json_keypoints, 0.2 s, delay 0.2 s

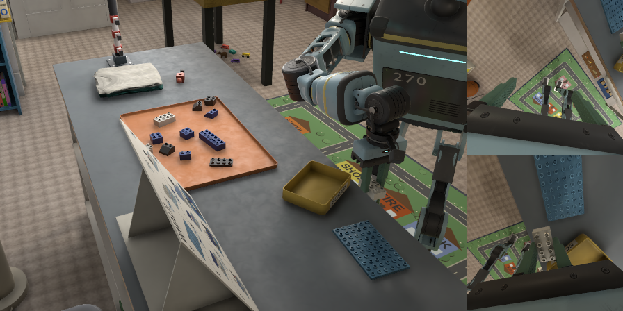R 584 -35 91, 0 0 -100, 74 -68 0, 30. L 428 204 235, 0 0 -100, 0 -100 0, 110. Base. Camera 1559 99 780, -75 -38 -55, -45 89 0
{"right": {"points": [583.8, -35.5, 211.0, 565.0, -18.2, 91.1, 602.1, -52.3, 90.9]}, "left": {"points": [428.2, 204.5, 355.1, 428.1, 139.5, 235.1, 428.1, 269.5, 235.1]}, "base": [0.0, 0.0, 0.000]}

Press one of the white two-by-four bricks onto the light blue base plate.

{"right": {"points": [580.5, -9.9, 210.0, 573.1, -2.3, 90.0, 588.3, -15.9, 90.0]}, "left": {"points": [428.1, 204.5, 355.2, 428.1, 139.4, 235.3, 428.1, 269.4, 235.2]}}
